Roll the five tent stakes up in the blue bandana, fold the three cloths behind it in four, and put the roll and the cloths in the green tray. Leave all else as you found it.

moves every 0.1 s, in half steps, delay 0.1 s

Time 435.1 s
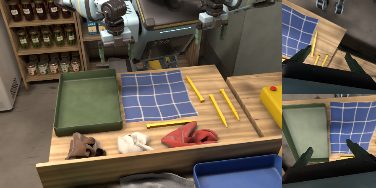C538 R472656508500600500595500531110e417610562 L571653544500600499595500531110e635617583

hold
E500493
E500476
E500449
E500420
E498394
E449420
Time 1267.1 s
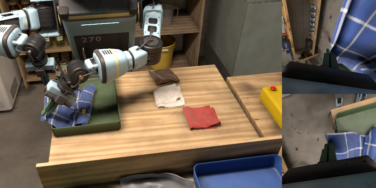C538 R393685512497598522599500513002e320628524 L403682457437572471571569514002e504646513

R546482504496500499500 L538486505506506487500
R546484504494500499500 L538488505506504485500
R546488506494500499500 L535490507506504485500
R548492506494500499500 L538492505506506487500
R550494505494502499500 L540498505506508487500
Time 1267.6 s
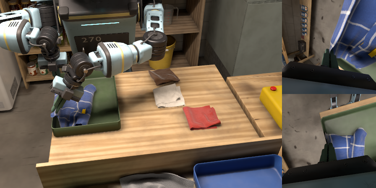C538 R407681514498599516599500513002e332622514 L414679459447582478581557514002e509639512

R552496505494504499500 L542502506506508485500
R554498505494504499500 L542502506506508485500
R554500507494502499500e550482472 L542502506504508484500
R554502507494502499500 L542502506504508486500
R552502505494504499500 L542504506504506488500
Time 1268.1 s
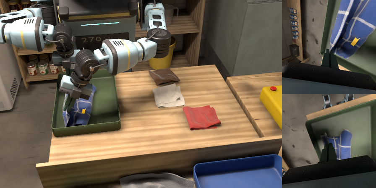C538 R421681516498599511599501510002e346618506 L426679461457589486589545510002e513637512

R554502505494504497500 L542504506506506489500e518488502
R554504505 L542506506503506490500e518488500
R554506505496502499500 L542504506503506490500
R552506505494504499500 L542506506503506490500
R552502507494504499500 L540504505503506492500
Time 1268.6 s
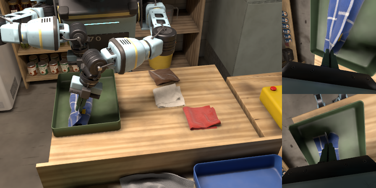C538 R434682517499600507600501507002e358617501 L436680462464593491593537507002e517635513

R548502506496504497500 L538504505503506492500
R544502506 L534502505503504492500
R542500504499502496500 L532502504503504492500
R542500504499504496500 L532502502503504494500
R540500505499504496500 L532502504503504494500
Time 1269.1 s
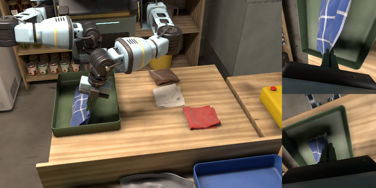C538 R448682518502600504600498504002e373617498 L446681463470595495595530503002e523635514

R538498505e534492499 L530500504503502494500
R532498502501502496500 L526500503501502496500e518490504
R528496504501504496500 L522500505
R526496503 L520498503500502498500
R526496503500502498500 L520500503500502498500
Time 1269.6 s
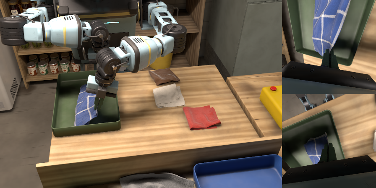C538 R456681519504600504600496501002e380615498 L453681465473596497596527502002e528634515

R524496503501502496500 L518498502500502498500
R522496503 L518498502
R514498502500500498500 L510498501
L504500501
hold
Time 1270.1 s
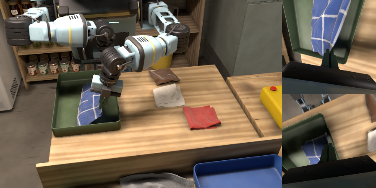C538 R461680520506600504600494501002e384616498 L457681465474596497597526501002e531634515

hold
hold
hold
R498514498498500502500 L504516501498500498500
R496528497497500504500 L508530501
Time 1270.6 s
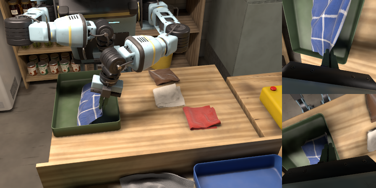C538 R461681520506600504600493501002e384616498 L457681465474597497597526501002e531634515

R494536499497500504500 L508536501500500498500
R494534499497500504500 L506534501
R494536499 L504534501500500498500
R494536499 L502532502
R492532499 L498526500
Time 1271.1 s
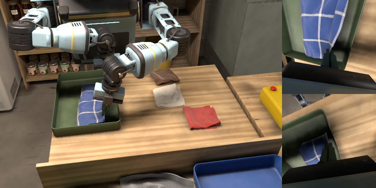C538 R459690520504600502600496501002e385620497 L459691465476597497597524501002e532638516

R492528499500500500510 L498522500500500500510
R494520499500500500507 L502516500500500500509
R498512500500500500505 L504510501500500500511
R500502500 L506502501
R500496500 L506494501
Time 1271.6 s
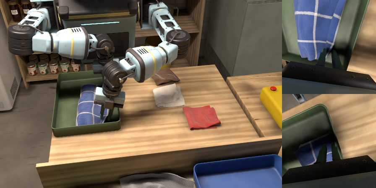C538 R458696520503600502600497501016e384624496 L459695465476597497597524501022e532641516

R498486500e500484502 L508482501500500498500e506482501
R496478499 L508474501501498496500
R496472497 L510470501501496494500
R496468497 L510466499503496492500
R497470496 L512466500503498492500
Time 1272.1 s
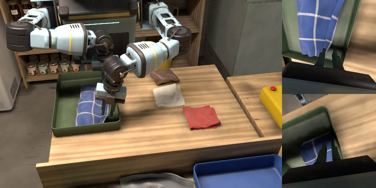C538 R457690519504600502600496501016e383619497 L462688466480598498598520503022e532636516

R493474493500500502511 L514466498501498494500
R484480484 L523470497501496494500
R477486475500500500518 L531472496501494494503
R472490468 L537474495501494494500
R470494466498500500511 L541476493503494492500
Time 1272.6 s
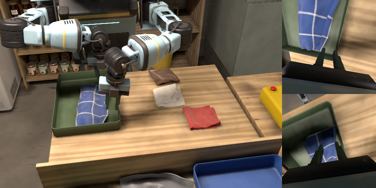C538 R453685515503600502600497501038e379617497 L467681465485599498599515507025e533632516

R470494466 L542474491503494492500
R470494466498500500511 L539474493501496492505e509476505
R472494466 L541476495501496492500e517476510
R474496468498500500506 L543478496501494494500
R476500470500500500500 L542486500503496494500
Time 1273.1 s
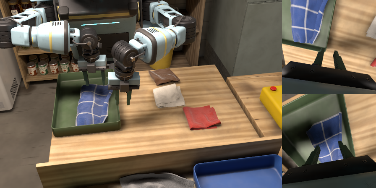C538 R445683505504600500600496501066e367618499 L480674463492600499599508513030e538626518

R480502471500500500506e475500505 L540488501501498494500
R483506474e483500504 L540492503501500494500
R485506474500500500506 L538494505
R485506476 L540496505501500496500
R485504476500500500506 L540494505501500494500
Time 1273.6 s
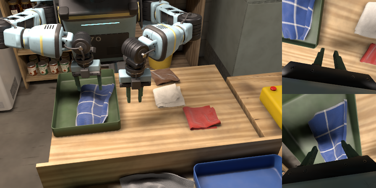C538 R440684498504600501600496501078e362619500 L490671464496600500599504513030e543625521

R483506476 L540494505
R485506476 L536494505501500496500
R492504487 L524496503
hold
hold
